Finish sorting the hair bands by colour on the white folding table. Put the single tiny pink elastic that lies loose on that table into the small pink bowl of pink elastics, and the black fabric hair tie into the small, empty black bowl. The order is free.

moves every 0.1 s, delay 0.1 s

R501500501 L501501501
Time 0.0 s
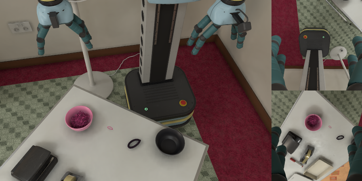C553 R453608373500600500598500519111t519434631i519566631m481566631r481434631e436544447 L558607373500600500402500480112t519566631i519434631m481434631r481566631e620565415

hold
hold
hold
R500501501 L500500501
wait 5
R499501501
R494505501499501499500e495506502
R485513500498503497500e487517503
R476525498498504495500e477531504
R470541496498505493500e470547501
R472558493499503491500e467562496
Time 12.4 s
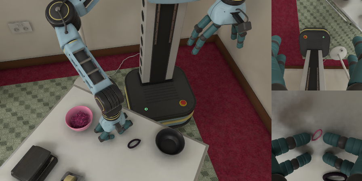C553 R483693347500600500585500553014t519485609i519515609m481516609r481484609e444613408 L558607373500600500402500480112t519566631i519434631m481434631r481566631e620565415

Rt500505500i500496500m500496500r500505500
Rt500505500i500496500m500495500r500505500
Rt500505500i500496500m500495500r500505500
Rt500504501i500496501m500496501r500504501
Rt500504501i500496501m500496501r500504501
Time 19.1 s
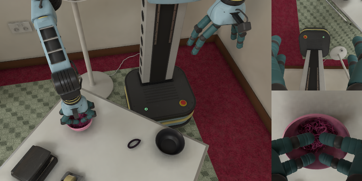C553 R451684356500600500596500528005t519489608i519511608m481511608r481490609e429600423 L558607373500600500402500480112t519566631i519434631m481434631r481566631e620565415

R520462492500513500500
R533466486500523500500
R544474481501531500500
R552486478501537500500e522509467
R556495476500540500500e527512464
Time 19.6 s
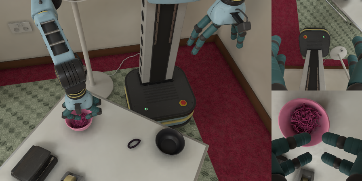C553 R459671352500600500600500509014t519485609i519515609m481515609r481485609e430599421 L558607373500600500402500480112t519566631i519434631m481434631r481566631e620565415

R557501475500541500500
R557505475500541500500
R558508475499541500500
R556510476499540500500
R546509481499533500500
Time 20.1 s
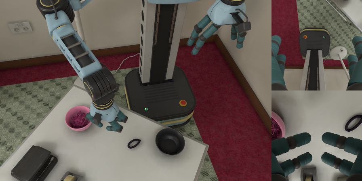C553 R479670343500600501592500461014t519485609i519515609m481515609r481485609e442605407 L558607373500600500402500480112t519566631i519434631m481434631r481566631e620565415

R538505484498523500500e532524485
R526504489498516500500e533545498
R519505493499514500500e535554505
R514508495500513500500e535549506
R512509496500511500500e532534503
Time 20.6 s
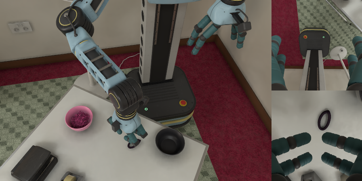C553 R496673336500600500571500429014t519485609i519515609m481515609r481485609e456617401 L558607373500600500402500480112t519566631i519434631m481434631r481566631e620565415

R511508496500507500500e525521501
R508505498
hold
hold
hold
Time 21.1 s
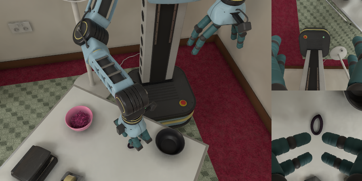C553 R500675334501600500563500422014t519485609i519515609m481515609r481485609e465626402 L558607373500600500402500480112t519566631i519434631m481434631r481566631e620565415

hold
hold
hold
R499501500
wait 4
R498506499t500489501i500511501m500511501r500489501
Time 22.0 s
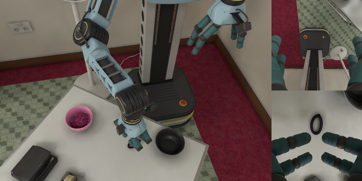C553 R500675334500600500563500422014t519485609i519515609m481515609r481485609e465626402 L558607373500600500402500480112t519566631i519434631m481434631r481566631e620565415

R496514497t500489502i500511502m500511502
R494525496
R494533496i500505501m500505501
R496536498
R497535499
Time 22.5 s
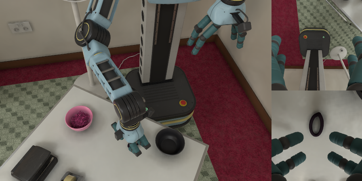C553 R498682332501600500563500422035t519474611i519525611m481526611r481474610e466626402 L558607373500600500402500480112t519566631i519434631m481434631r481566631e620565415

R498530501
R499523501
R500517501
R501512501
R500508501
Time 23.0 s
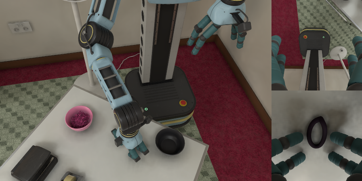C553 R497693332500600500563500422036t519474611i519526611m481526611r481474610e469629403 L558607373500600500402500480112t519566631i519434631m481434631r481566631e620565415

hold
R500505501
hold
Rr500499501
hold
Rt500504499i500497499m500496499r500504499
hold
Ri500496499
Rt500505500i500495500m500495500r500505500
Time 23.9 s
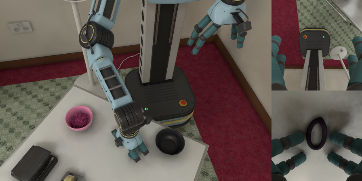C553 R497693332500600500563500422033t519476610i519525610m481525610r481475610e469629403 L558607373500600500402500480112t519566631i519434631m481434631r481566631e620565415

Rt500505500i500495500m500495500r500505500
Rt500505500i500495500m500495500
Rt500505500i500495500m500495500r500505500
Rt500505500i500495500m500496500
R500503501t500504501i500496501m500496501r500504501
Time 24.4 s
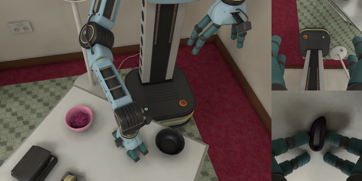C553 R498693332501600500563500422018t519484608i519518609m481517608r481483608e469629403 L558607373500600500402500480112t519566631i519434631m481434631r481566631e620565415

Rt500504501i500496501m500496501r500504501
Rt500504501i500496501m500496501r500504501
Rt500505501i500495501m500496501r500504501
Rt500505500i500495500m500495500r500504500
Rt500505500i500495500m500495500r500505500
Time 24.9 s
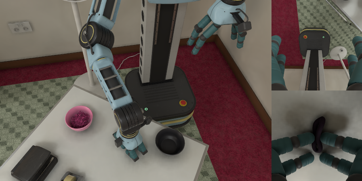C553 R497693332501600500563500422005t519490609i519512609m481511609r481489609e469629403 L558607373500600500402500480112t519566631i519434631m481434631r481566631e620565415

Rt500499500i500501500m500495500r500505500
Rm500495500r500505500
Rm500495500r500505500
Rm500495500r500505500
Rm500495500r500505500
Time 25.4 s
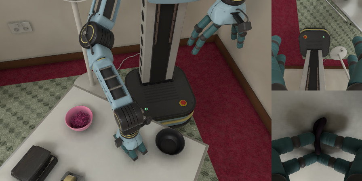C553 R498693332501600500563499422006t519490609i519512609m481506609r481494609e469629403 L558607373500600500402500480112t519566631i519434631m481434631r481566631e620565415

Rm500495500r500505500
Rm500496499r500504499
Rt500502499i500497498m500496497r500504497
R500504502t500503498i500496498m500496496
R500500502
R500493501t500502499
R500485501
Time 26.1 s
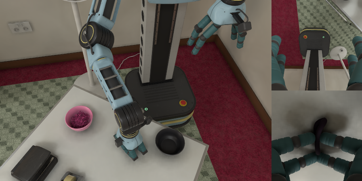C553 R498693332500600500563500422004t519491609i519511609m481506609r481494609e469629403 L558607373500600500402500480112t519566631i519434631m481434631r481566631e620565415

R500476501
R500468501
R500463501
R500464501
R500471501
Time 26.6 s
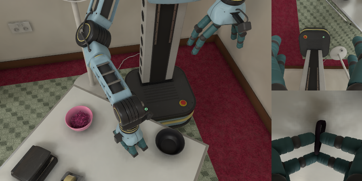C553 R498684332500600500563499422004t519491609i519511609m481506609r481494610e466627402 L558607373500600500402500480112t519566631i519434631m481434631r481566631e620565415

R501481501
hold
hold
hold
hold
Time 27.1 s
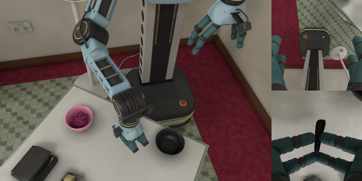C553 R498676332500600500563500422004t519491609i519511609m481506609r481494610e465625402 L558607373500600500402500480112t519566631i519434631m481434631r481566631e620565415

R509498500499497502500
R520496499498493503500
R536494499496487505500
R548493498494482506500
R555495498492479507500
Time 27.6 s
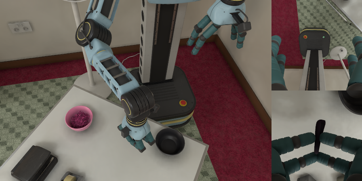C553 R502675332498600498567500426004t519491609i519511609m481506609r481494610e467625400 L558607373500600500402500480112t519566631i519434631m481434631r481566631e620565415

R557497497491478507500
R554500497492480506500
R549503498492482505500
R539504499494485503500
R530505500495489502500
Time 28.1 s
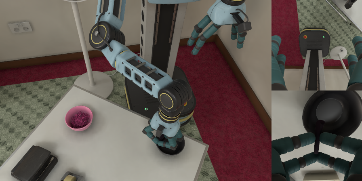C553 R524675330491599486586501449004t519491609i519511609m481506609r481494610e479624397 L558607373500600500402500480112t519566631i519434631m481434631r481566631e620565415

R518503500497493501500
hold
hold
hold
hold
R500507501
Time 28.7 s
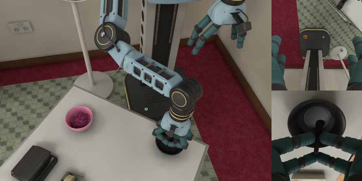C553 R530675330491598482590500456004t519491609i519511609m481506609r481494610e483624396 L558607373500600500402500480112t519566631i519434631m481434631r481566631e620565415

R500513501
R500519501
R500521501
R501519501
R501516501
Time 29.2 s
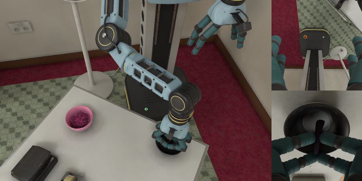C553 R530681330491598482590500456004t519491609i519511609m481506609r481494610e484625397 L558607373500600500402500480112t519566631i519434631m481434631r481566631e620565415

R501511501
hold
hold
hold
hold
R500499501r500504497
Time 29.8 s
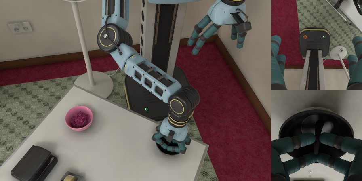C553 R530684330491598482590500456004t519491609i519511609m481506609r481494610e485626397 L558607373500600500402500480112t519566631i519434631m481434631r481566631e620565415

R500498501t500499499i500500499m500500498r500500498
R500496501t500494500i500504500m500507499r500493499
R500494500t500491500i500507500m500512499r500488499
R500487500t500492500m500512500r500489500
R500480501t500495500
R500473501
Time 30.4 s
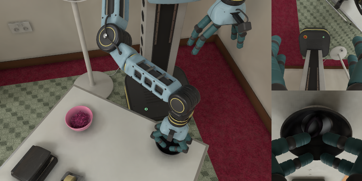C553 R530682330491598482590500456017t519483609i519517609m481515609r481485609e485626397 L558607373500600500402500480112t519566631i519434631m481434631r481566631e620565415

R500471501i500501500
R500477501r500499500
hold
hold
hold
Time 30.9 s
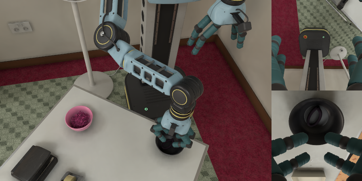C553 R530673330491598481590500456021t519481609i519519609m481519609r481481609e483623396 L558607373500600500402500480112t519566631i519434631m481434631r481566631e620565415

hold
hold
R499485502502500499500t500491504i500510504m500509504r500491504
R498468505505500497500t500480515i500523518m500522518r500477518
R495450512508500496500t500469521i500535521m500535521r500465521
R493442520511500495500t500461516i500536517m500536517r500464517
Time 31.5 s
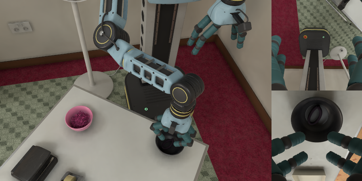C553 R530669330492598483590500456037t519473615i519526615m481526615r481474615e482622395 L558607373500600500402500480112t519566631i519434631m481434631r481566631e620565415

R490444528511500495500t500472508i500525508
R489450531511500495500i500514502m500514502r500485502e487494499
R490463530509500496500i500508500m500508500r500492500
R491474526507499497500
R494485518
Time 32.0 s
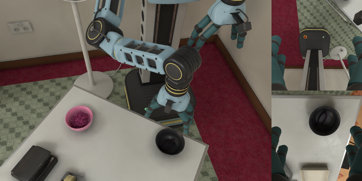C553 R527649340499600496590499456111t519434631i519563631m481564631r481436632e477619394 L558607373500600500402500480112t519566631i519434631m481434631r481566631e620565415

R496492510503500500500
R499497505502500500500
hold
hold
hold
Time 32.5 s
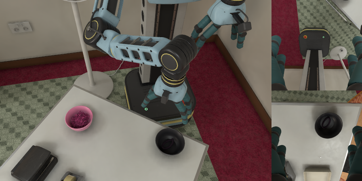C553 R526645344500600500590500456111t519434631i519566631m481566631r481434631e475619394 L558607373500600500402500480112t519566631i519434631m481434631r481566631e620565415

hold
hold
hold
hold
hold
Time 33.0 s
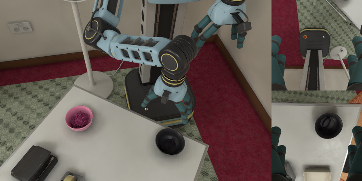C553 R526645344500600500590500456111t519434631i519566631m481566631r481434631e476619394 L558607373500600500402500480112t519566631i519434631m481434631r481566631e620565415

hold
hold
hold
hold
hold
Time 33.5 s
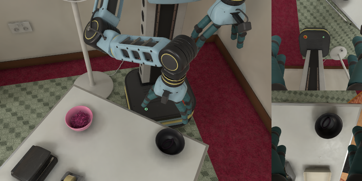C553 R526645344500600500590500456111t519434631i519566631m481566631r481434631e476619394 L558607373500600500402500480112t519566631i519434631m481434631r481566631e620565415

done
